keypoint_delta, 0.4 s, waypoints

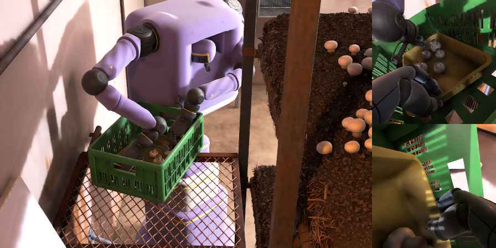R -241 1112 1559, -52 85 6, -40 -19 -90, 0, tips 17 35 105, 26 47 106, 7 47 106. L -64 1102 1743, -12 98 18, 53 -9 85, 0, tips 17 -32 105, 26 -44 105, 7 -44 105. Camera 1168, -1 51 86, 100 2 0

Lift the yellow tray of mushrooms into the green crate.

R500511499500500501500500501t502516494i500488494m500493497 L501511499501500501501500501t502482493i500510495m500505498
